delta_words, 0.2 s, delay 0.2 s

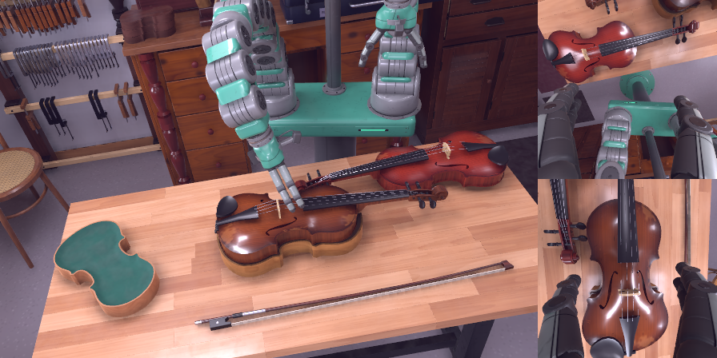R -35 803 847, 34 93 -10, 15 -16 -98, 126, tips 0 -75 146, 12 74 147, -12 74 147. L 245 637 1102, 0 100 0, -99 0 14, 126, tips 0 75 145, 12 -74 147, -12 -74 147. Camera 969, -7 67 74, 99 11 0

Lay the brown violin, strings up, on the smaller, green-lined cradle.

R right 5 down 16 near 6 tipnear 1 cw 2 tipright 1t500500500i500500500m500500500 L right 0
